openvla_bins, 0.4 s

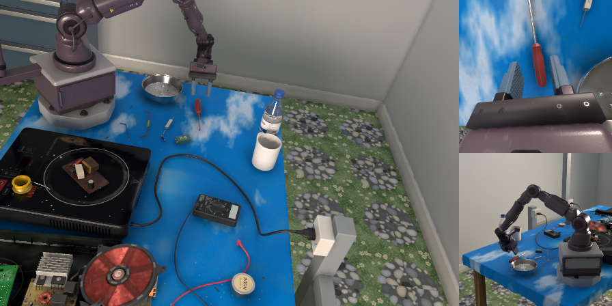R -103 -217 1538, -9 99 10, -98 -7 -18, 44. Camera 1644, 17 -74 -65

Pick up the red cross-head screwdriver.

127 134 133 129 128 128 118
